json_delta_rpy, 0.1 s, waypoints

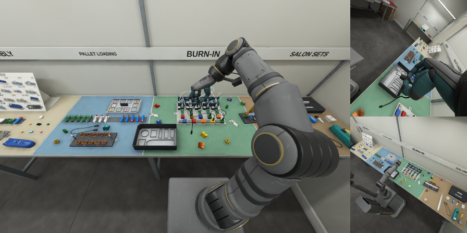R 392 63 372, -9 1 -100, 0 100 1, 2, tips 16 29 91, 15 47 92, 6 38 52. Base. Head 0 48. Camera 18 159 698, 67 0 -74, 0 -100 0

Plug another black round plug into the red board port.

{"arm": {"position": {"x": 33.8, "y": 1.9, "z": -78.1}, "rotation": {"roll": 0.7, "pitch": -0.3, "yaw": -0.5}, "grip": 0.00, "thumb": {"thumb_x": 1.0, "thumb_y": 11.0, "thumb_z": -6.1}, "index": {"index_x": 2.0, "index_y": -10.0, "index_z": -7.0}, "middle": {"middle_x": 0.0, "middle_y": -0.9, "middle_z": 0.9}}, "base": {"forward": 0.4, "left": -0.4, "turn_left": -0.1}, "head": {"pan": -0.4, "tilt": 0.1}}
